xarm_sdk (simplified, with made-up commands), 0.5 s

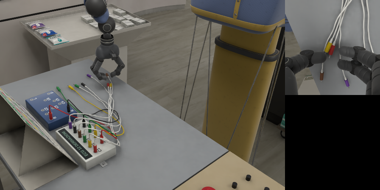R 454 -407 57, -1 0 -100, 91 -42 0, 22, tips 0 -23 158, 15 21 160, -15 21 160. Base. Camera 1382 606 836, -64 -55 -54, -67 75 3
arm.set_servo_cartesian([454.4, -407.2, 57.5, -179.7, 0.3, 65.4])
arm.set_gripper_position(121)
arm.move_thumb(0.0, -23.0, 158.3)
arm.move_index(15.2, 21.1, 160.3)
arm.move_middle(-15.2, 21.4, 160.1)
base.move(0.0, 0.0, 0.0)

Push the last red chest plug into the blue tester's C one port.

arm.set_servo_cartesian([460.7, -401.5, 7.3, -180.0, 0.3, 62.8])
arm.set_gripper_position(120)
arm.move_thumb(0.0, -22.2, 158.7)
arm.move_index(15.2, 21.1, 160.2)
arm.move_middle(-15.2, 20.8, 160.0)
